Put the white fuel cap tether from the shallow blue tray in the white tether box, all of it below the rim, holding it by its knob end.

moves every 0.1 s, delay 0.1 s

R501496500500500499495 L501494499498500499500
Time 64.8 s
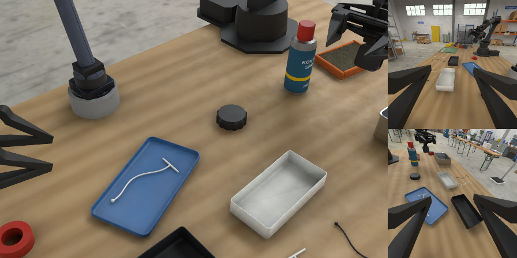C542 R455596345590541516529472408066 L561603408438514423422496563066

R503498503499499502500
R506501507498498506500
R509505511496496511490
R511512515493493517500
R511519516490492521500
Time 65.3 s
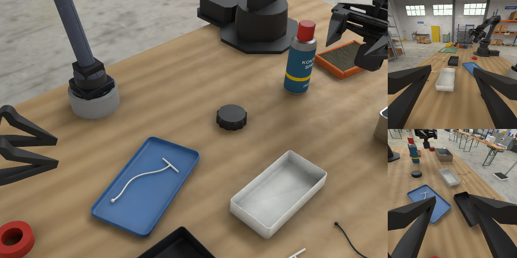C542 R456598348585550518533476409051 L561603408438514423422496563066

R511528519488490526487
R512538522487487533500
R513547527487484538487
R513554529489483539500
R513556529491485535500
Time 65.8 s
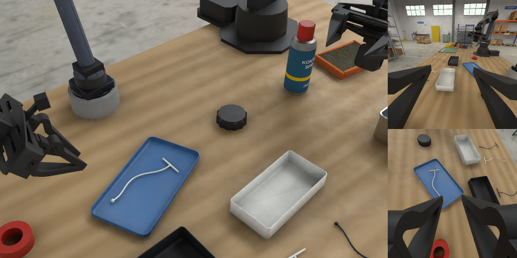C542 R460614356551584519557483420029 L561603408438514423422496563066

R513555526494489526500
R512550521497492517500
R510540515499495509500
R508528511500497504500
R507514507500499501500
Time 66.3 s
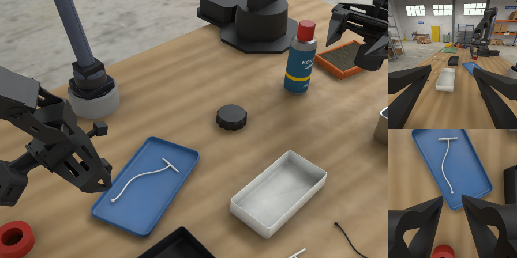C542 R463634363525595518568496427029 L561603408438514423422496563066

hold
R506499503
hold
R506498501501500498491
R508503501501499498500
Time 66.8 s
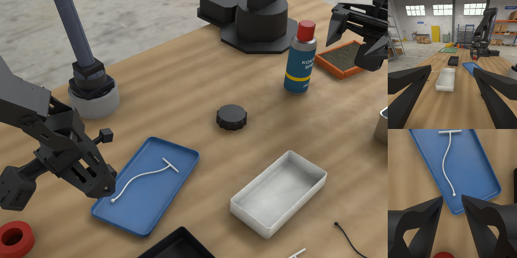C542 R463636364524595518569497427025 L561603408438514423422496563066

R508509500502498499491
R506517498
R504520498502499500500
R503520498
R501516499
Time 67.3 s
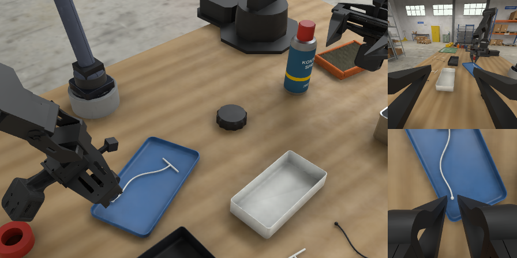C542 R464642364523595521571498429016 L561603408438514423422496563066

hold
hold
R500503499
hold
R500503499500500501484
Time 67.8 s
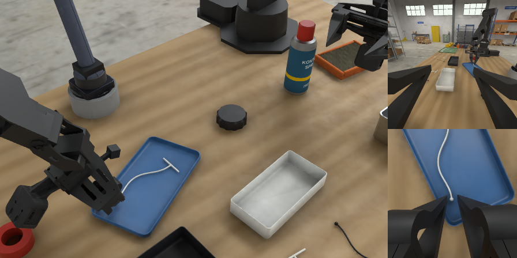C542 R465644364524595521570498429016 L561603408438514423422496563066

hold
hold
hold
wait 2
R505482500500500498500
R509461502501500495500
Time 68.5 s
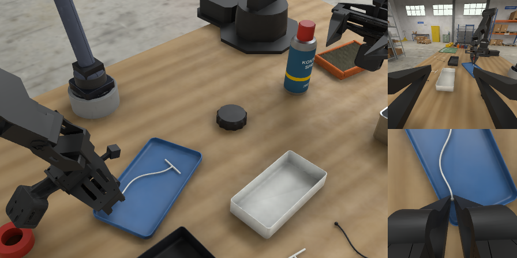C542 R465644364523595521570499429004 L561603408438514423422496563066

R510444502
R512432502
R509437501
R508448501
R515465499
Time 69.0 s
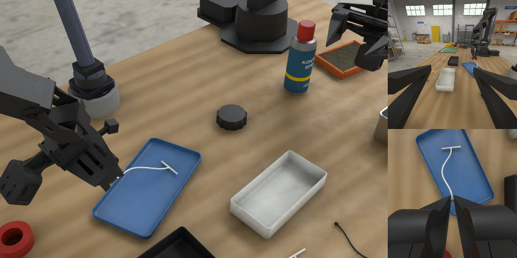C542 R466628364524595522570498429004 L561603408438514423422496563066

R527478498500499497500
R545484496499498496500
R559489494498497496500
R568488491498496494500
R571486490498496493500
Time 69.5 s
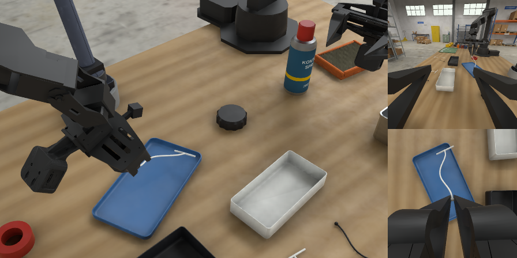C542 R481623363527594521572495431004 L561603408438514423422496563066

R571484490499496493500
R569484490499497494500 L500495500
R567485490499497494500
R566486491498497494500
R564488492498497494500
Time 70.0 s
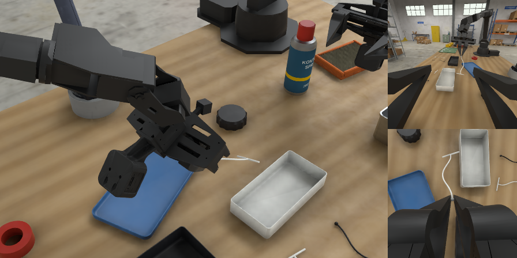C542 R506619360532592521575489435004 L561603408438514423422496563066

R561489494498497494500
R552491494499498494500
R541493495499498495500
R527493495
hold
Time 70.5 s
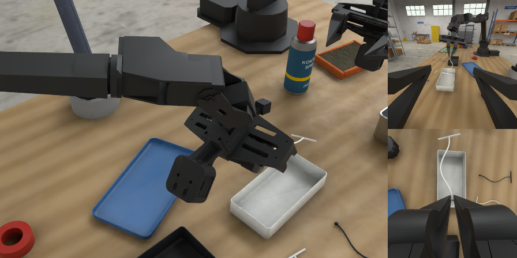C542 R524619358536591520576484437004 L561603408438514423422496563066

hold
hold
hold
hold
hold
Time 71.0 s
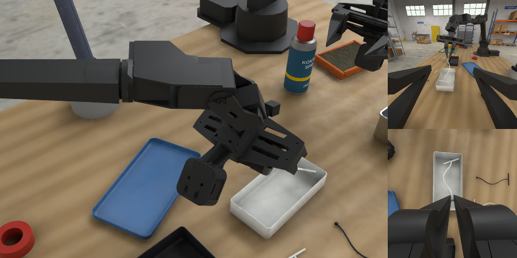C542 R525619357536591520576484438004 L561603408438514423422496563066

hold
hold
hold
hold
hold
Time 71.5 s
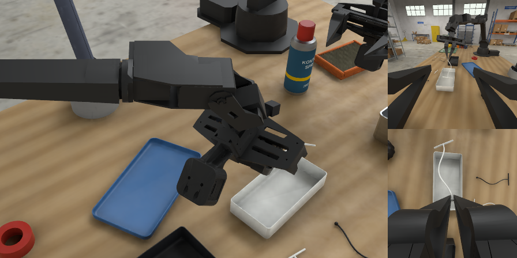C542 R525619357536591520576484438004 L561603408438514423422496563066

hold
hold
hold
hold
hold
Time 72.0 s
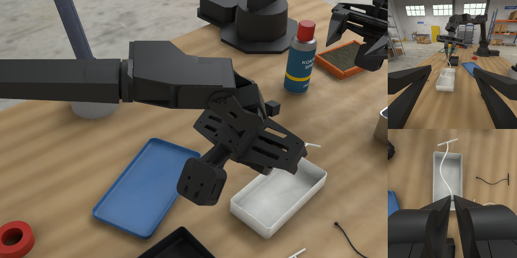C542 R526619357536591520576484438004 L561603408438514423422496563066

hold
hold
hold
hold
hold
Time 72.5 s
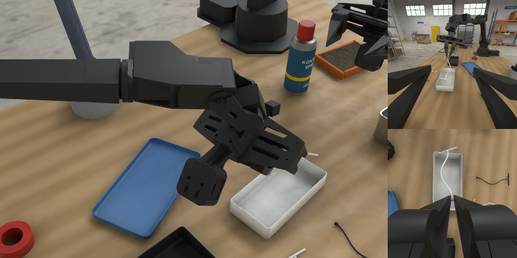C542 R526619357536591520576484438004 L561603408438514423422496563066

hold
hold
hold
hold
hold
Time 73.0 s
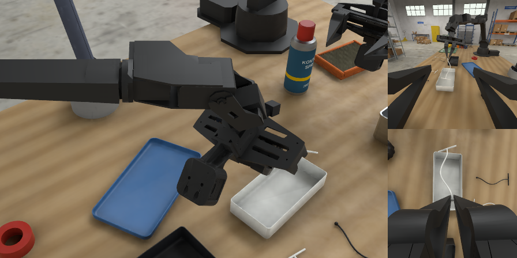C542 R526619357536591520576484438004 L561603408438514423422496563066

hold
R502500500498500499500
R502509500497501501500
R503518501495502502500
R504524502493502503500
R504528502492502503500
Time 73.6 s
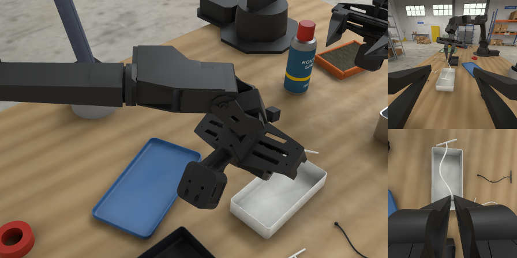C542 R525624357533593516576484437004 L561603408438514423422496563066

R503531501491501504500
R501533501492501504500
R500532501
R500524501497501501500
R501516501
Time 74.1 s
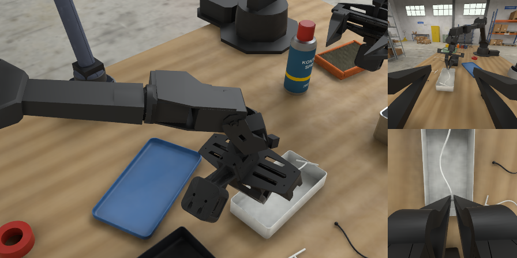C542 R525638357527596507576483437004 L561603408438514423422496563066

hold
hold
R501496501
hold
hold
R502495501500500498511
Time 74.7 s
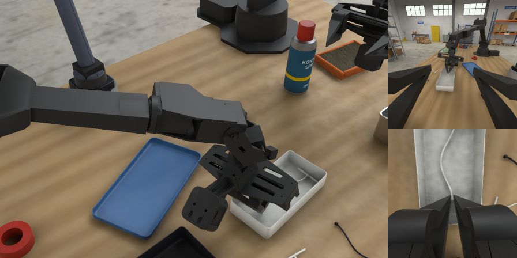C542 R525643357526596506576483437004 L561603408438514423422496563066

hold
hold
hold
R501484502501500498500
R501469502502500496500
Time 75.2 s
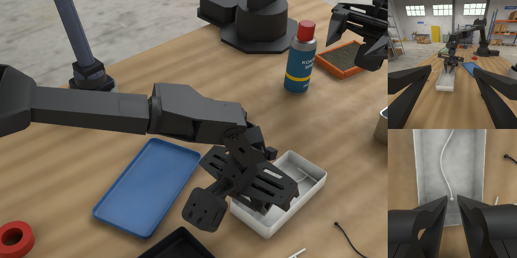C542 R525643357527596506576483437015 L561603408438514423422496563066

R498452501502500495500
R494435498503499493500
R488417496504499491517
R479410496506499490500
R470413496507500489536
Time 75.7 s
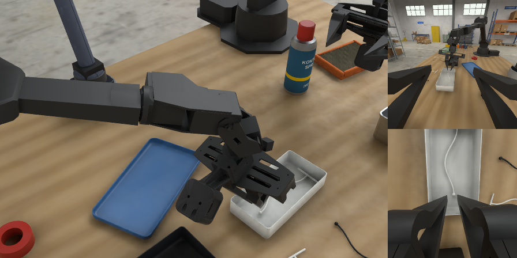C542 R522636357527596508576484437020 L561603408438514423422496563066

R464420497507500489500
R466432497507500489528
R471444497506500490500
R479456497505500491500
hold
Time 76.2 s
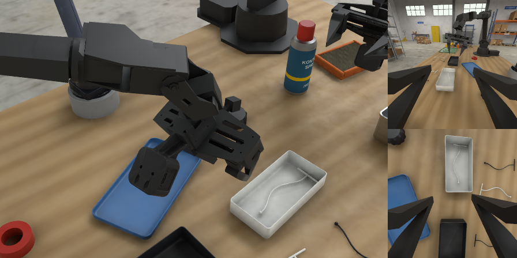C542 R509615356534593516575484436066 L561603408438514423422496563066

hold
hold
hold
hold
hold
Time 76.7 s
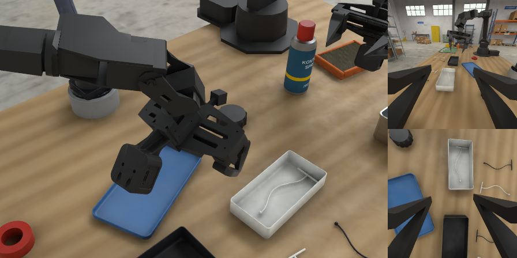C542 R507613355535592517575484436066 L561603408437514423422496563066

hold
hold
hold
hold
hold
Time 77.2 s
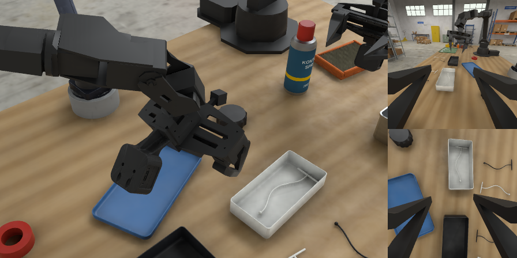C542 R507613355535592517575484436066 L561603408437514423422496563066

done
